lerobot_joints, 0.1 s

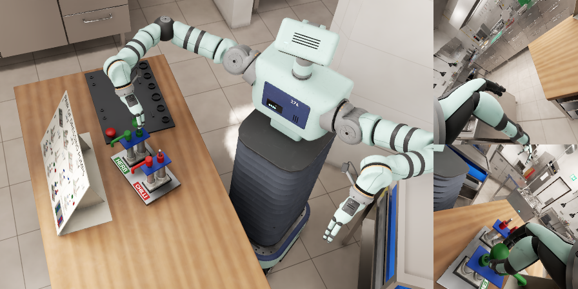R joints 39 92 -27 94 -80 89 96, 429 -391 225, -2 0 -100, 34 94 0, 37, tips 17 14 105, 14 64 105, 1 64 105. L joints 14 114 13 113 125 -80 56, 418 375 365, 0 0 -100, -100 0 0, 81, tips 13 10 103, 18 -89 104, 3 -90 105. Torso joints 288. Base. Camera 1137 425 1544, -49 -33 -81, -62 78 6
{"right_j1.pos": 38.8, "right_j2.pos": 92.4, "right_j3.pos": -27.2, "right_j4.pos": 94.4, "right_j5.pos": -79.9, "right_j6.pos": 89.1, "right_j7.pos": 95.8, "right_grip.pos": 46, "right_thumb_x.pos": 16.9, "right_thumb_y.pos": 14.1, "right_thumb_z.pos": 104.7, "right_index_x.pos": 13.6, "right_index_y.pos": 64.5, "right_index_z.pos": 105.2, "right_middle_x.pos": 1.3, "right_middle_y.pos": 63.5, "right_middle_z.pos": 105.3, "left_j1.pos": 14.2, "left_j2.pos": 114.3, "left_j3.pos": 13.2, "left_j4.pos": 113.1, "left_j5.pos": 124.8, "left_j6.pos": -80.3, "left_j7.pos": 56.0, "left_grip.pos": 100, "left_thumb_x.pos": 12.7, "left_thumb_y.pos": 10.3, "left_thumb_z.pos": 103.3, "left_index_x.pos": 17.8, "left_index_y.pos": -89.0, "left_index_z.pos": 104.3, "left_middle_x.pos": 3.5, "left_middle_y.pos": -89.5, "left_middle_z.pos": 105.3, "t1.pos": 288.0, "forward.pos": 0.0, "left.pos": 0.0, "turn_left.pos": 0.0}

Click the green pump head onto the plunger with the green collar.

{"right_j1.pos": 44.2, "right_j2.pos": 90.8, "right_j3.pos": -29.3, "right_j4.pos": 88.2, "right_j5.pos": -83.1, "right_j6.pos": 93.8, "right_j7.pos": 94.5, "right_grip.pos": 72, "right_thumb_x.pos": 14.4, "right_thumb_y.pos": 2.4, "right_thumb_z.pos": 104.1, "right_index_x.pos": 16.2, "right_index_y.pos": 78.7, "right_index_z.pos": 105.2, "right_middle_x.pos": 2.3, "right_middle_y.pos": 75.2, "right_middle_z.pos": 105.3, "left_j1.pos": 14.1, "left_j2.pos": 114.5, "left_j3.pos": 13.2, "left_j4.pos": 113.1, "left_j5.pos": 124.8, "left_j6.pos": -80.1, "left_j7.pos": 55.9, "left_grip.pos": 100, "left_thumb_x.pos": 12.7, "left_thumb_y.pos": 10.3, "left_thumb_z.pos": 103.3, "left_index_x.pos": 17.8, "left_index_y.pos": -89.0, "left_index_z.pos": 104.3, "left_middle_x.pos": 3.5, "left_middle_y.pos": -89.5, "left_middle_z.pos": 105.3, "t1.pos": 288.0, "forward.pos": 0.0, "left.pos": 0.0, "turn_left.pos": 0.0}
